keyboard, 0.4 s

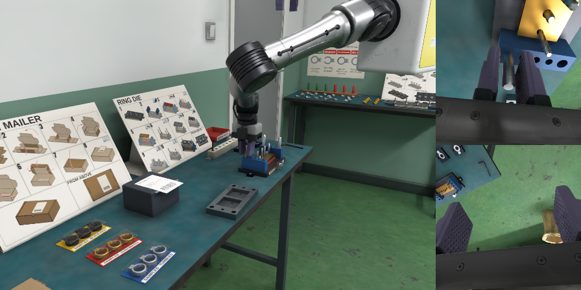R 318 -122 1689, 0 100 0, 73 0 68, 94. L 102 392 1150, 0 100 0, 86 0 -51, 21. Base. Camera 1271, 0 31 95, 100 0 0

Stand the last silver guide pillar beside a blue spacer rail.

L> a1 r22 w4
